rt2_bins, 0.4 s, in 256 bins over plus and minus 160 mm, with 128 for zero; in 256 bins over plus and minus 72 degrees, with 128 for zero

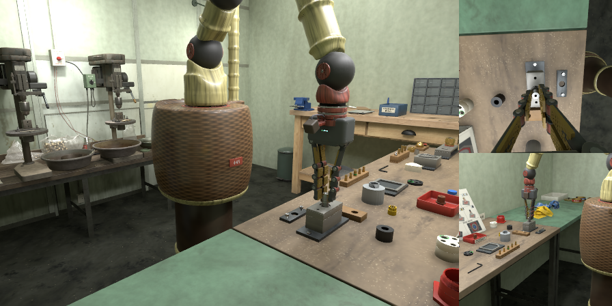R 593 -60 913, 0 0 -100, -100 -6 0, 16. Base. Camera 963 -682 1174, -74 63 -23, 65 76 -1

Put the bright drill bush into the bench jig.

0 127 128 120 128 128 128 240 128 128 128
